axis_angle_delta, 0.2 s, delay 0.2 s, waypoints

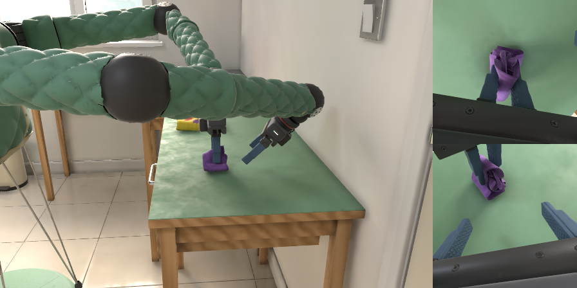R 841 -107 835, -63 22 -74, 33 94 0, 106. L 744 -93 813, 1 -21 -98, 4 -98 21, 18. Base. Camera 671 -1067 1220, 7 93 -35, 100 -8 0

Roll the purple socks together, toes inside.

right position: 0.0 0.1 0.0; rotation: -0.07 -0.05 -1.00 0.9
left position: 0.0 -0.1 0.0; rotation: -1.00 -0.04 0.00 11.4; gripper: 1.8
base: 0.0 0.0 0.0
